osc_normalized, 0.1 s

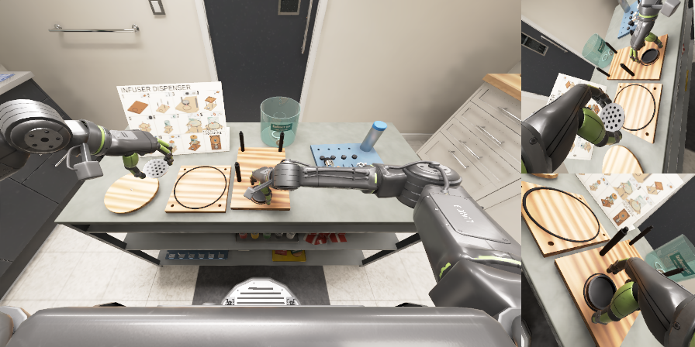R 448 0 52, -1 1 -100, 87 50 -1, 91, tips 15 -4 124, 23 98 125, 6 105 125, -10 40 64, -21 39 57. L 408 291 237, 11 12 -99, -72 70 0, 57, tips 16 -10 125, 23 -83 126, 6 -83 125, -10 -42 58, -22 -41 52. Base. Head 0 52. Camera 98 2 600, 62 0 -78, 0 -100 0

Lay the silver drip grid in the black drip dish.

[-0.002, -0.014, 0.103, 0.000, 0.000, 0.000, -0.83, 0.000, 0.000, 0.000, 0.000, 0.000, 0.000, 0.001, -0.025, -0.003, 0.000, -0.001, 0.007, -0.002, 0.003, 0.012, 0.012, -0.100, -0.052, -0.001, 0.002, 0.013, 0.12, -0.009, 0.000, -0.005, 0.000, 0.000, 0.000, 0.000, 0.000, 0.000, 0.000, 0.000, 0.000, 0.000, 0.000, 0.000, 0.000, 0.000, 0.000, 0.000, 0.000]
